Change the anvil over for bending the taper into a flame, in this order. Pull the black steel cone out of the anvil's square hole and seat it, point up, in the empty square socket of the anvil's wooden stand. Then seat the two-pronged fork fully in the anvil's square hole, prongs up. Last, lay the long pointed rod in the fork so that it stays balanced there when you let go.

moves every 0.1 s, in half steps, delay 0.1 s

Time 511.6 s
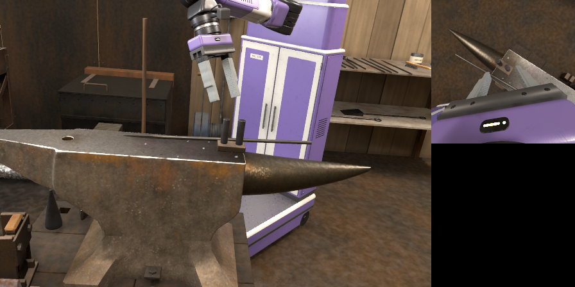C522 R512565479536589472437500422067e551514554

R491506516500468500500e475476477
R491506516501466499500e475478479
R488506516500466500500e477476481
R491506516499468499500e475486482
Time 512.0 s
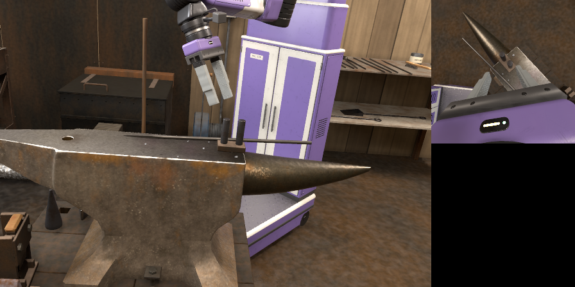C522 R510567482542589482459501409067e546509549

R491506516499468499500e474496484
R488506516500466500500e471500484
R488506516500466500500e471496484
R488508516500468500500e476494485
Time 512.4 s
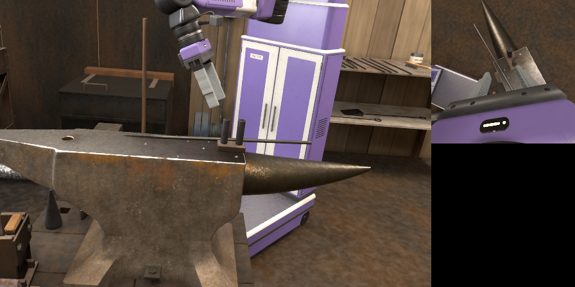C522 R507569485546589493484500401067e540508546

R489506517499468499500e477496486
R488504516499468499500e477502489
R490504513500472500500
R493502510500484500500
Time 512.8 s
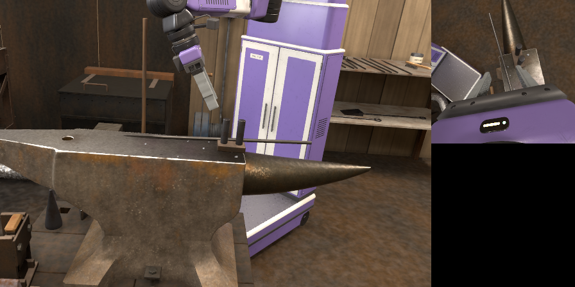C522 R505571488547588504508500400067e536509544

hold
hold
hold
hold
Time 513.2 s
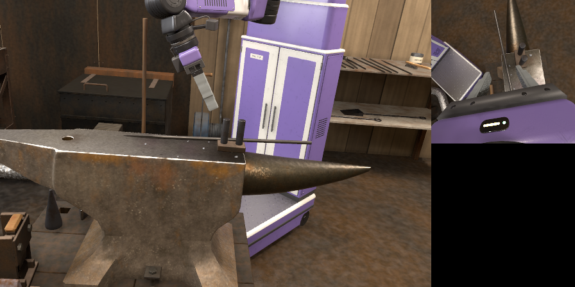C522 R505571488547588505510500400067e535509543

hold
R500498500
hold
hold
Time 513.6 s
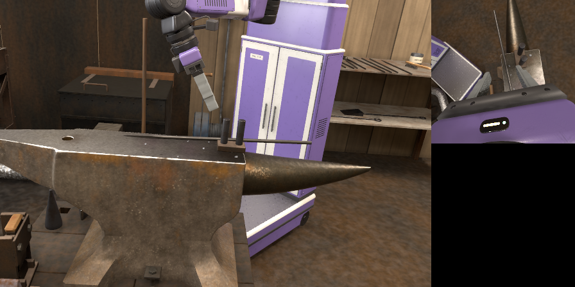C522 R505571488547588504510500400067e535509543

hold
R500496503500500500461
hold
hold
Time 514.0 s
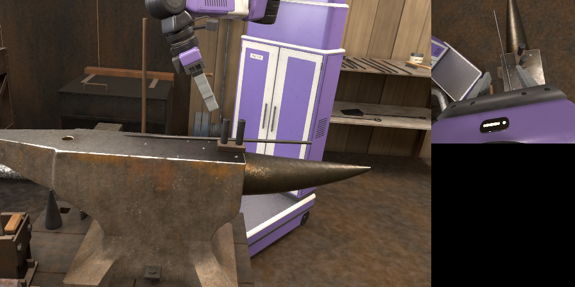C522 R505571488547588505510500400061e535509543

hold
hold
hold
R501508501e501500501
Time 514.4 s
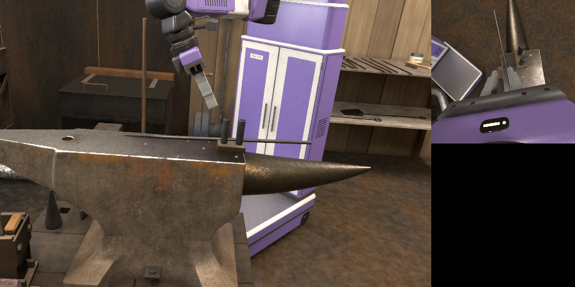C522 R505571488547588505510500400028e535509543

R508528500499500504500e509496503
R513542498500500508500e516500507
R516548498500500508500e517504508
R513550498499500510500e519502509
